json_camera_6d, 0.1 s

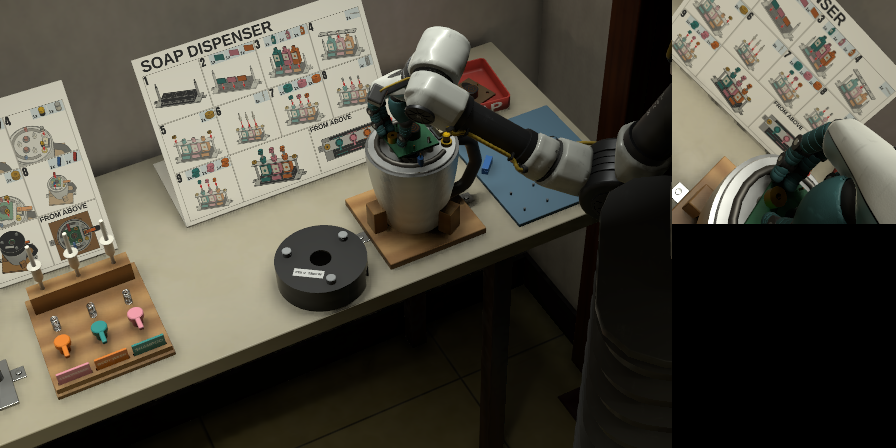R 91 -143 1775, 8 72 69, -58 -53 62, 25, tips 15 27 124, 23 67 125, 6 67 126, -10 41 60, -22 40 55. Base. Camera 2150, -7 -71 -70
{"arm": {"position": [0.091, -0.143, 1.775], "rotation": [-0.812, 0.449, -0.373, -0.579, -0.530, 0.620], "gripper": 0.025, "thumb": [0.015, 0.027, 0.124], "index": [0.023, 0.067, 0.125], "middle": [0.006, 0.067, 0.126], "ring": [-0.010, 0.041, 0.060], "little": [-0.022, 0.040, 0.055]}, "base": [0.000, 0.000, 0.000]}

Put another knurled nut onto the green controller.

{"arm": {"position": [0.094, -0.160, 1.768], "rotation": [-0.816, 0.450, -0.363, -0.572, -0.540, 0.617], "gripper": 0.024, "thumb": [0.015, 0.027, 0.124], "index": [0.024, 0.066, 0.125], "middle": [0.007, 0.066, 0.126], "ring": [-0.010, 0.040, 0.065], "little": [-0.021, 0.040, 0.058]}, "base": [0.000, 0.000, 0.000]}
